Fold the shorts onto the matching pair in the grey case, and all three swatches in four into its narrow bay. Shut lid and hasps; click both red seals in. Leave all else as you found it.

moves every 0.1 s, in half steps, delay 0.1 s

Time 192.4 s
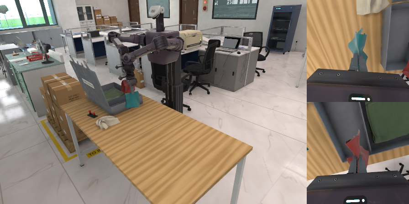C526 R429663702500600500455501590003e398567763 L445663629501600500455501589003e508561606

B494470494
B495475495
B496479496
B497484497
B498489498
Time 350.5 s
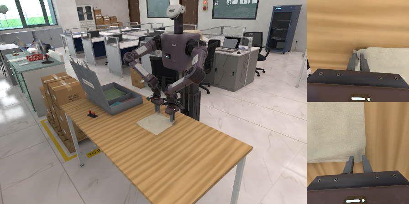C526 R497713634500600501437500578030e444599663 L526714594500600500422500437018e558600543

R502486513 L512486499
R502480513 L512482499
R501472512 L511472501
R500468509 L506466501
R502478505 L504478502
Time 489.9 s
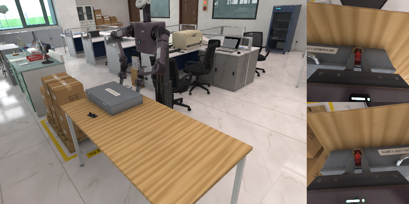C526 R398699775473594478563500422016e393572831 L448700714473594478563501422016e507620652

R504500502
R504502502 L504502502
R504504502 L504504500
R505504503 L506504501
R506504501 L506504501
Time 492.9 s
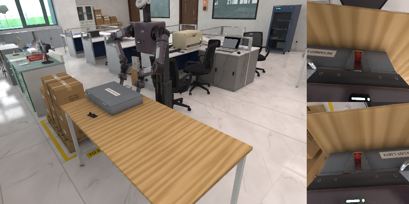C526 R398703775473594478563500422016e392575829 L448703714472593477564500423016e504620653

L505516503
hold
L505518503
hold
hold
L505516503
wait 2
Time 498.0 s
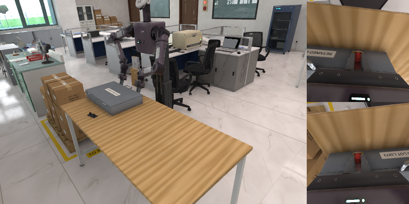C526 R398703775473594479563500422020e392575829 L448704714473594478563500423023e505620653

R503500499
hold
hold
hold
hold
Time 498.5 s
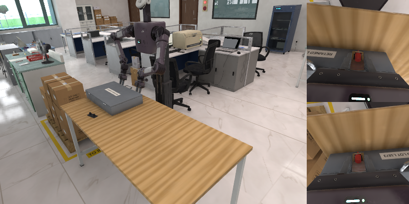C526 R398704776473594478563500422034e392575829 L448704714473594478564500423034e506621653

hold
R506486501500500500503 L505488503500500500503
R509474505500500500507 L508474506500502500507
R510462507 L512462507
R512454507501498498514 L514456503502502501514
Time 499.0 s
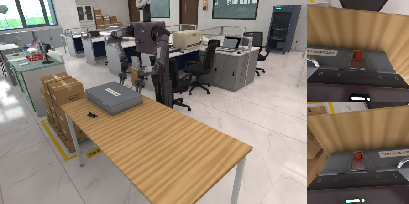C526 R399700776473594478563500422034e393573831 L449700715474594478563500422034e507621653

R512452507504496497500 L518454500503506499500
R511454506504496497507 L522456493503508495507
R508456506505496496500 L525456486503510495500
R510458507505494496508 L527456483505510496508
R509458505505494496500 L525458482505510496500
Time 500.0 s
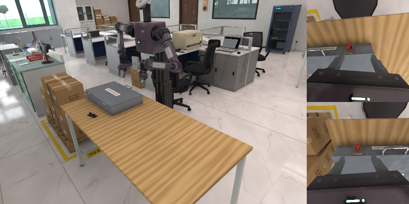C526 R403676779483597483569500428076e405552843 L461676708479597489548501412076e539619656

R504470500504496497500 L521472477500510496500
R504478500504496497500 L518480483500506496500
R502488501 L510488490501504498500
R500496500500500500500
hold
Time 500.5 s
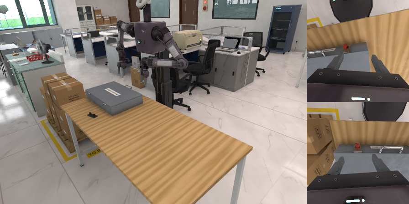C526 R403670780485598485571500430080e409548845 L466671703481598492540501409080e554618667

hold
hold
hold
hold
hold
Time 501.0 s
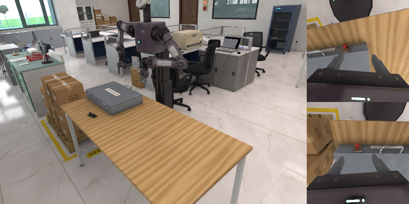C526 R403671780485598485571500430080e409548845 L465671703481598492541501409080e554618666

hold
hold
hold
hold
hold
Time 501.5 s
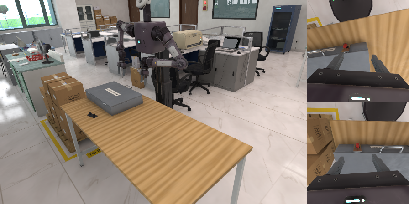C526 R403671780485598485571500430080e409548845 L465671703481598492541501409080e554618666

done
